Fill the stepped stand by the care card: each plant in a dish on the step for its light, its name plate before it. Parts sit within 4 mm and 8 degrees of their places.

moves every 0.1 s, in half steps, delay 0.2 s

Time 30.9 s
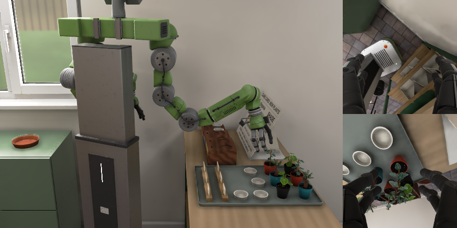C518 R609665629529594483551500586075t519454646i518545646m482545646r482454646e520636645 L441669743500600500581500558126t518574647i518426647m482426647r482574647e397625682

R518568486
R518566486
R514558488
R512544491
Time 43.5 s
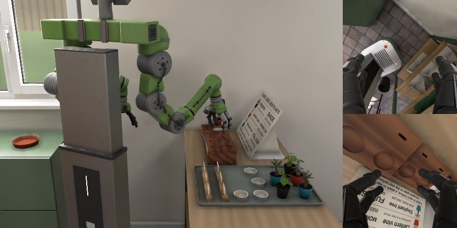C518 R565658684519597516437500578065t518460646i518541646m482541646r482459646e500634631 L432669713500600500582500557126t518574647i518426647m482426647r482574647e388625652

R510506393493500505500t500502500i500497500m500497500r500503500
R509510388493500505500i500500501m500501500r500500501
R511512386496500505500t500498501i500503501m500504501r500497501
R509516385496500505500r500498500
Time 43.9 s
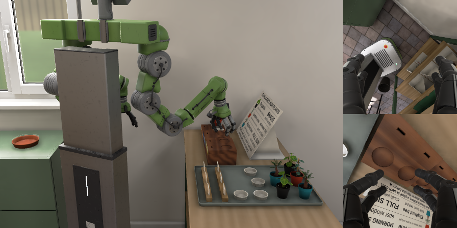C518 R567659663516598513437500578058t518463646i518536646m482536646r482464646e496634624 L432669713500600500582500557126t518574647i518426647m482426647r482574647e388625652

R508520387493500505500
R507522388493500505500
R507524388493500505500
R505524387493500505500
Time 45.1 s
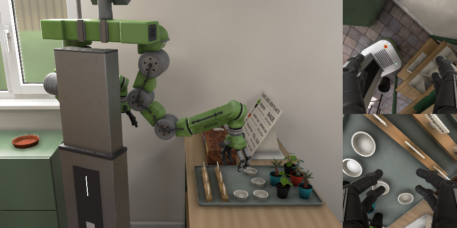C518 R570674594504600505437499578061t518461647i518538647m482539647r482462647e496632612 L432669713500600500582500557126t518574647i518426647m482426647r482574647e388625652

R501520414493500505500
R502516430
R501514444496500502500
R500512464496500502500
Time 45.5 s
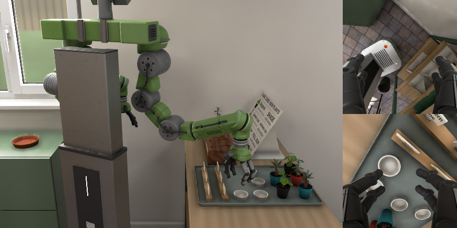C518 R570679576501600502437499578061t518461647i518538647m482539647r482462647e502632607 L432669712500600500582500557126t518574647i518426647m482426647r482574647e388625652

R498508480
R499504492
hold
hold
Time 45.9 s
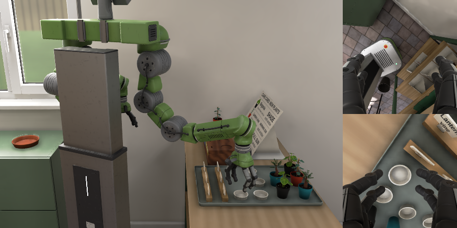C518 R570681570500600501437499578061t518461647i518538647m482539647r482462647e503632605 L432669712500600500582500557126t518574647i518426647m482426647r482574647e388625652

R497498500
R499500502
R503514505
R507532511498498499500
R507546511
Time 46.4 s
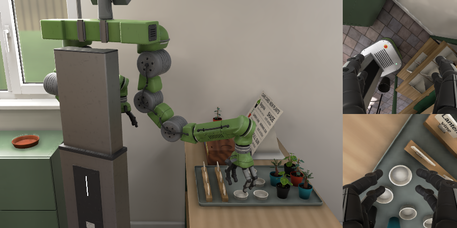C518 R570681570500600500437500578061t518461647i518538647m482539647r482462647e503632605 L432669712500600500582500557126t518574647i518426647m482426647r482574647e388625652

R505548507
R502538504
R499524502
R497510500
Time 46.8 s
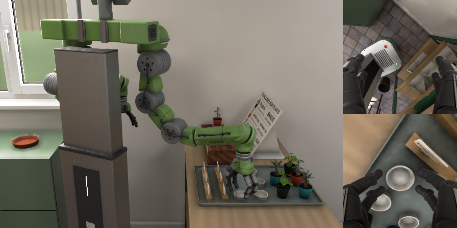C518 R572691572500600500436500577061t518461647i518538647m482539647r482462647e503635606 L432669712500600500582500557126t518574647i518426647m482426647r482574647e388625652

hold
hold
hold
Rt500503500i500497500m500497500r500503500
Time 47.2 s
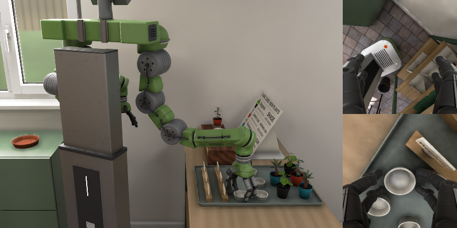C518 R572693572500600500436500577061t518461647i518538647m482539647r482462647e503636606 L432669712500600500582500557126t518574647i518426647m482426647r482574647e388625652

R498500499t500509500i500492500m500492500r500508500
Rt500512500i500488500m500488500r500512500
Rt500512500i500488500m500488500r500512500
R499500502t500513500i500488500m500488500r500512500
R499498502t500503499i500495499m500495499r500504499
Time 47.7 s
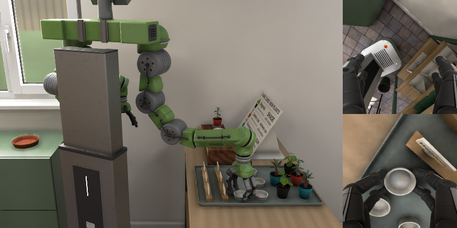C518 R572693572500600500436501577044t518471647i518530647m482531647r482469647e503636606 L432669712500600500582500557126t518574647i518426647m482426647r482574647e388625652

R499486502t500507497i500488496m500489496r500510497
R499470504t500511495i500482493m500482493r500516494
R502452520t500512496m500483495
R503442541i500484495
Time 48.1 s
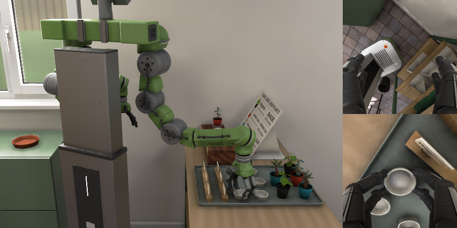C518 R572691572500600500436500577041t519472647i518529647m482529647r482471647e503635606 L432669712500600500582500557126t518574647i518426647m482426647r482574647e388625652

R505438565
R506440586
R506448599
R506456606
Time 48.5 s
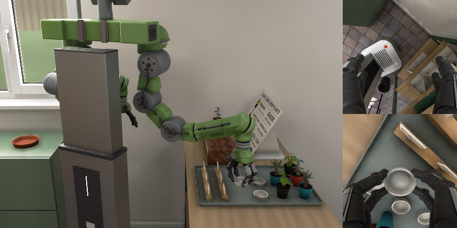C518 R573678585501600499436501577040t519472646i518528646m482528646r482471646e502633610 L432669712500600500582500557126t518574647i518426647m482426647r482574647e388625652

R503464609
R501470612
R498474613
R497480614e500482523 Le500502500
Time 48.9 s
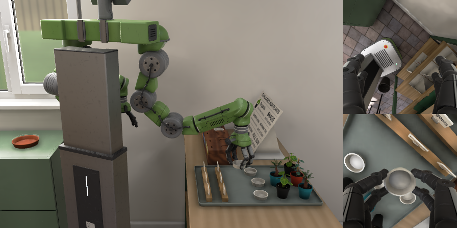C518 R575671607501600499436501577040t519472646i518528646m482528646r482471646e501630615 L432669713500600500582500557126t518574647i518426647m482426647r482574647e388625652

R497486614e503482522 Le500504500
R494488615
R492492613
R494494615
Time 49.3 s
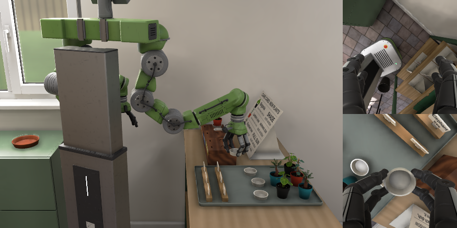C518 R574667631500600499436501577040t519472646i518528646m482528646r482471646e502628620 L432669713500600500582500557126t518574647i518426647m482426647r482574647e388626652

R492498616
R492498613
R492500613
R492500613503500500500
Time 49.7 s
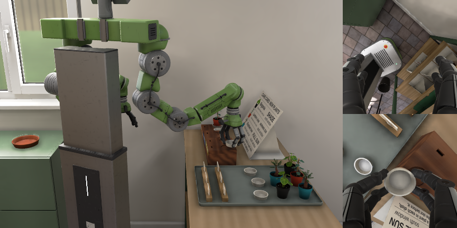C518 R573667654500600499436501577040t519472646i518528646m482528646r482471646e506628626 L432669713500600500582500557126t518574647i518426647m482426647r482574647e388626652

R491502615
R492502616
R492504613
R492502613
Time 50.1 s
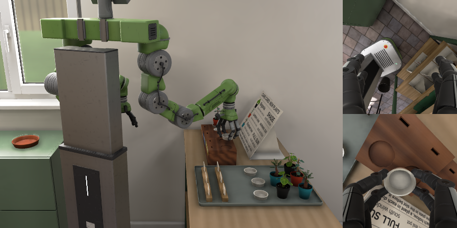C518 R572668678500600499436501577040t519472646i518528646m482528646r482471646e512627637 L432669713500600500582500557126t518574647i518426647m482426647r482574647e388626652

R492504613503500500500
R493504612
R495506600
R495506588
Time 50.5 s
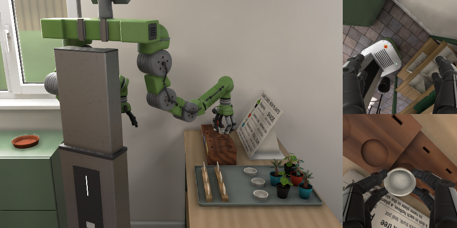C518 R571669702500600499436501577040t519472646i518528646m482528646r482471646e517624650 L432669713500600500582500557126t518574647i518426647m482426647r482574647e388626652

R494504572
R495504555
R497504536
R500504520
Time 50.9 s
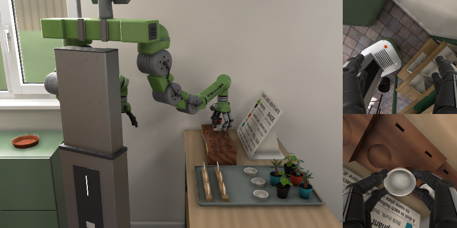C518 R570671718500600499436501577040t519472646i518528646m482528646r482471646e520618660 L432669713500600500582500557126t518574647i518426647m482426647r482574647e388626652

R498500509
hold
R498498499i501485496m501485496r501516495
hold
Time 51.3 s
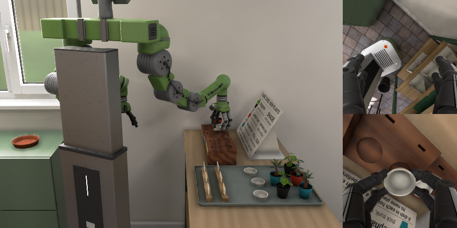C518 R570671721500600499436500577040t519472646i518528646m482528646r482471646e521617662 L432669713500600500582500557126t518574647i518426647m482426647r482574647e388626652

R500500497
R500512497
R498524496503502500500
R498528496
R498526496
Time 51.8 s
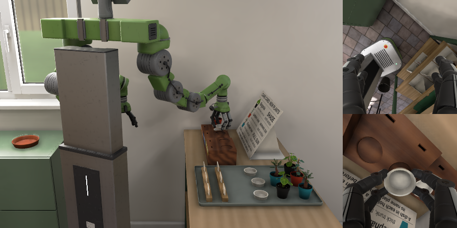C518 R570673720500600500436500577040t519472646i518528646m482529646r482471646e521618662 L432669713500600500582500557126t518574647i518426647m482426647r482574647e388626652

R498520499i501484496m501485496r501516495
R498514499i501484496m501485496r501516495
Ri501484496m501485496r501516495
Ri501484496m501485496r501516496
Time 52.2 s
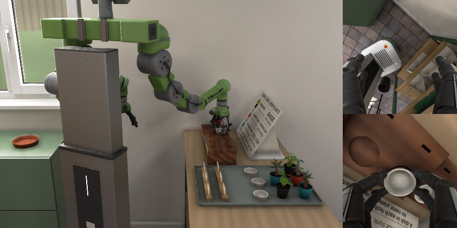C518 R570679720500600501437499578040t519472646i518528646m482529646r482472646e520620661 L432669713500600500582500557126t518574647i518426647m482426647r482574647e388626652

Rt499511497i501484496m501484496r501516496
Ri501484496m501484496r501516496
R497502498t499509497i501488497m501488497r501512497
Rt500503499i500496499m500496499r500504499
R498504499t500499500i500501500m500501500r500499500
Ri500501500m500501500r500499500
Rt500498500i500502500m500501500r500498500
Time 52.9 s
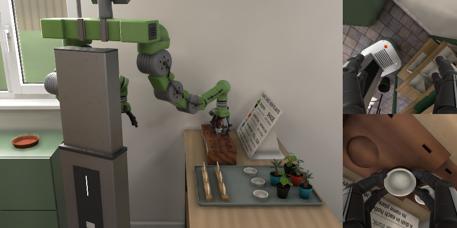C518 R570679720500600501437499578041t519472646i518529646m482529646r482471646e520620661 L432669713500600500582500557126t518574647i518426647m482426647r482574647e388626652

Rt500497500i500502500m500502500r500498500
R498500496t500493500i500506500m500505500r500494500
R498486496t500489501i500510501m500510501r500490501
R499470494t500489501i500511501m500510501r500489501
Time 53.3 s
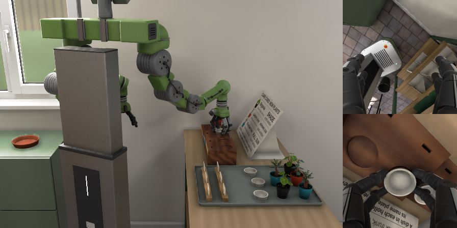C518 R570679720500600501437499578045t519470646i518531646m482531646r482469646e520620661 L432669713500600500582500557126t518574647i518426647m482426647r482574647e388626652

R503454480t500496500i500505500m500505500r500495500
R507450455i500501500m500500499r500499500
R513450429i500498500m500498500r500502500
R517452407t499501500
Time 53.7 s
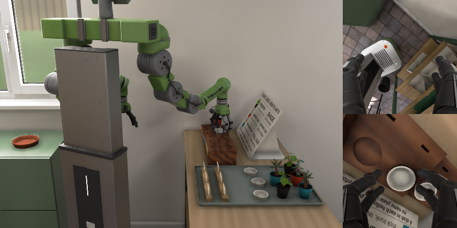C518 R571673718500600501437499578065t519460647i518540647m482540647r482460646e520620658 L432669713500600500582500557126t518574647i518426647m482426647r482574647e388626652

R520460394
R523470390497498500500t500501500
R525478387
R525484387
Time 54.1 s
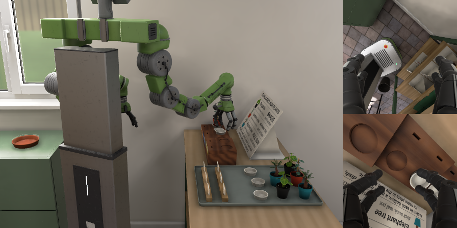C518 R574664699501600502437499578062t518461646i518539647m482539647r482461647e518623647 L432669713500600500582500557126t518574647i518426647m482426647r482574647e388626652

R523494386
R525500385
R526506386
R526514386
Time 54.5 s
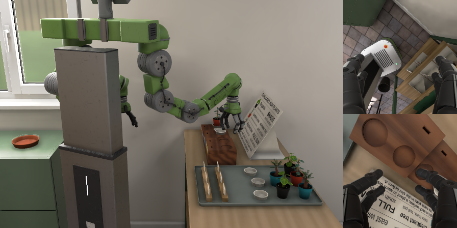C518 R579661679501600501436499577061t519462646i518539647m482539647r482461647e517624639 L432669713500600500582500557126t518574647i518426647m482426647r482574647e388626652

R528522387
R527528391497500500500
R527534394
R526540399
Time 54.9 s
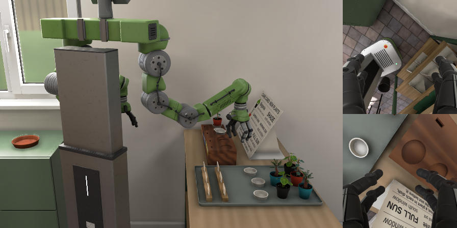C518 R585665653500600501436499577061t519462646i518539647m482539647r482461647e516626627 L432669713500600500582500557126t518574647i518426647m482426647r482574647e388626652

R525542410
R519542424
R516538441
R511532457498500499500
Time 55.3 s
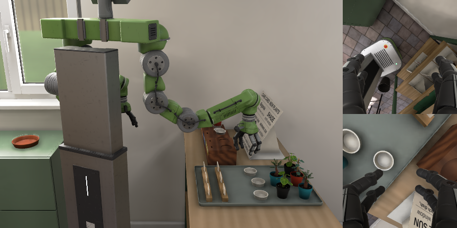C518 R591674633500600501436499577061t519462646i518539647m482539647r482461647e517629621 L432669713500600500582500557126t518574647i518426647m482426647r482574647e388626652

R505524474
R501516486
R499508494
hold
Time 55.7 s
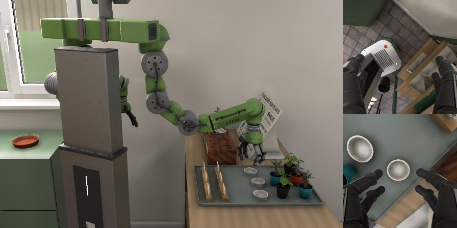C518 R593680625500600500436500577061t519462646i518539647m482539647r482461647e518631619 L432669713500600500582500557126t518574647i518426647m482426647r482574647e388626652

hold
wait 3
R496498499
hold
hold
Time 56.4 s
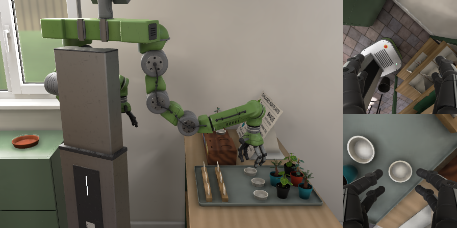C518 R593681625500600500436500577061t519462646i518539647m482539647r482461647e518631619 L432669713500600500582500557126t518574647i518426647m482426647r482574647e388626652

hold
R497514500
R496532499
R496546499
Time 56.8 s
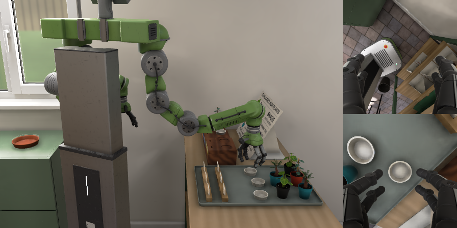C518 R593682625500600500436500577061t519462646i518539647m482539647r482461647e517631619 L432669713500600500582500557126t518574647i518426647m482426647r482574647e388626652

R498546499
R498536499
R497522500
R497508500
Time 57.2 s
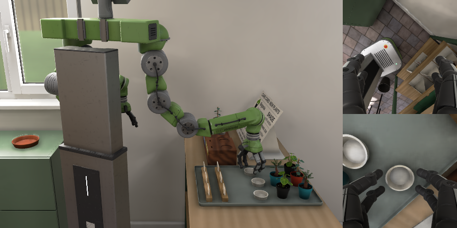C518 R593690625500600500436500577061t519462646i518539647m482539647r482461647e517633619 L432669713500600500582500557126t518574647i518426647m482426647r482574647e388626652

hold
hold
R497500498t500503500i500497500m500497500r500503500
R497502498t500508500i500492500m500492500r500508500
R497502500t500512500i500488500m500488500r500512500
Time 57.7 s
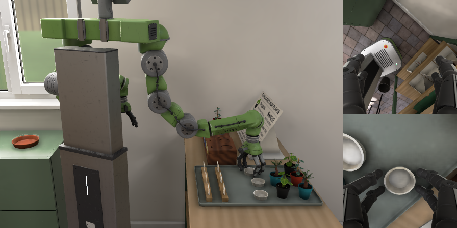C518 R593693625500600500436500577061t519462646i518538647m482538647r482461647e516634619 L432669713500600500582500557126t518574647i518426647m482426647r482574647e388626652

Rt500512500i500488500m500488500r500512500
Rt500512500i500488500m500487500r500512500
R498496499t500502499i500496499m500496499r500503499
R498484499t500506498i500490497m500489497r500509497
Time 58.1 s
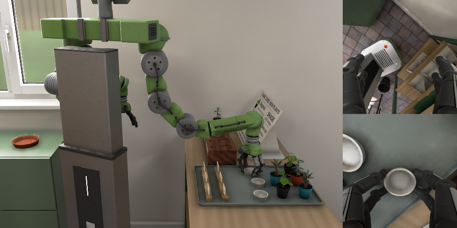C518 R593693625500600500436500577043t519471647i518530647m482530647r482470647e516634619 L432669713500600500582500557126t518574647i518426647m482426647r482574647e388626652

R497470500500498500500t500510496i500483494m500482494r500516495
R495452509500492500500t500512496i500483495m500482494r500517495
R494438523500484500500
R490428545500476500500m500484495r500517495
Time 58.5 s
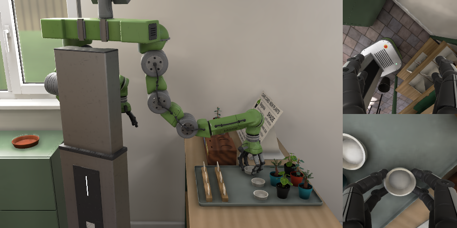C518 R593689625500600500435500576040t519472647i518528646m482528647r482471647e516633619 L432669713500600500582500557126t518574647i518426647m482426647r482574647e388626652

R484426566500472500500t499511497
R478432582500468500500
R475440590500468500500
R470450593502468501500
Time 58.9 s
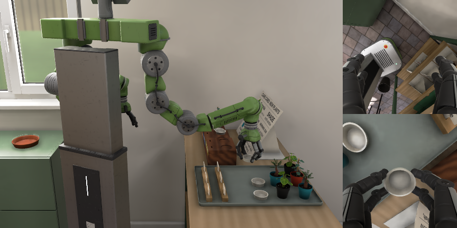C518 R591675635501600500423501564040t519472646i518528646m482528646r482472646e516629623 L432669713500600500582500557126t518574647i518426647m482426647r482574647e388626652

R467458596500468503500
R466470598500470503500
R464480601500470500500
R461492602501470498500
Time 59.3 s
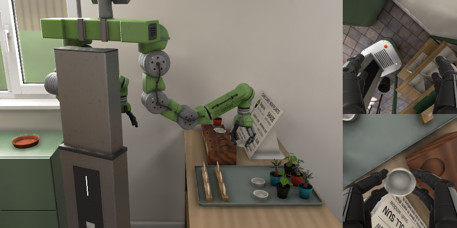C518 R585666655500600499411500545040t519472646i518528646m482528646r482472646e516625630 L432669713500600500582500557126t518574647i518426647m482426647r482574647e388626652

R459498600503470500500
R460508599502472501500
R463514596502472501500
R466518585502474501500
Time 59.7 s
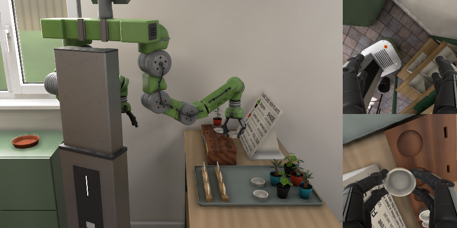C518 R579665674501600500404501527040t519472646i518528646m482528646r482472646e515624636 L432669713500600500582500557126t518574647i518426647m482426647r482574647e388626652

R472518572503478500500
R478518557501482498500
R482516542501486498500
R486512527503490500500
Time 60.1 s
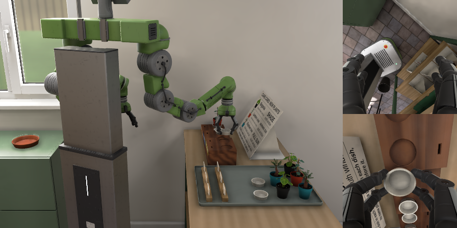C518 R572669694500600500400500507040t519472646i518528646m482528646r482472646e515624645 L432669713500600500582500557126t518574647i518426647m482426647r482574647e388626652

R492508517503494500500
hold
hold
hold
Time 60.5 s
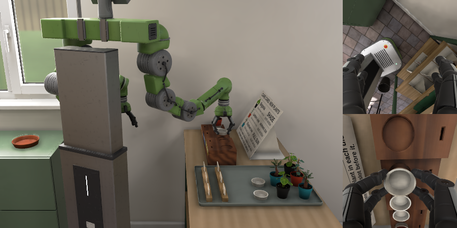C518 R570671699500600500400500501040t519472646i518528646m482528646r482472646e515624647 L432669713500600500582500557126t518574647i518426647m482426647r482574647e388626652

hold
hold
hold
R500498497
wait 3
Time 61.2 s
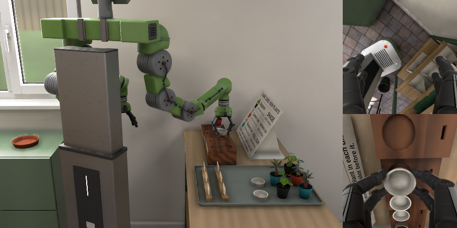C518 R570671699500600500400500501040t519472646i518528646m482528646r482472646e515624647 L432669713500600500582500557126t518574647i518426647m482426647r482574647e388626652

R498512499
R498524499
R497530498
R498526499500500500500
R498520499
